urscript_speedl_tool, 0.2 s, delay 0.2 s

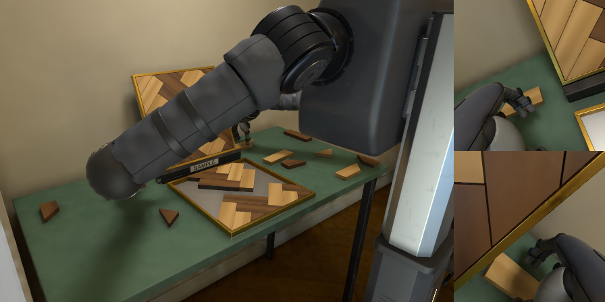R 67 501 1293, 14 98 10, -59 0 81, 51, tips 15 14 124, 24 79 125, 6 80 125, -10 40 66, -21 39 60. L -226 464 889, 10 99 11, 76 -1 -65, 51, tips 15 -14 125, 24 -80 125, 7 -79 126, -10 -41 65, -21 -39 59. Base. Camera 1339, 0 39 92, 100 -1 0

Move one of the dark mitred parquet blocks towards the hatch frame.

speedl(in_tool([0.000, 0.000, 0.000, 0.00, 0.00, 0.00]), a=5) # right
rq_move(120) # right
set_thumb([0.000, 0.000, 0.000]) # right
set_index([0.000, 0.000, 0.000]) # right
set_middle([0.000, 0.000, 0.000]) # right
set_ring([0.000, 0.000, 0.000]) # right
set_little([0.000, 0.000, 0.000]) # right
speedl(in_tool([-0.169, -0.195, -0.035, 0.25, 0.19, -1.17]), a=5) # left
rq_move(119) # left
set_thumb([0.000, 0.000, 0.000]) # left
set_index([0.000, 0.000, 0.000]) # left
set_middle([0.000, 0.000, 0.000]) # left
set_ring([0.000, 0.000, 0.000]) # left
set_little([0.000, 0.000, 0.000]) # left
set_base([0.000, 0.000, 0.00])
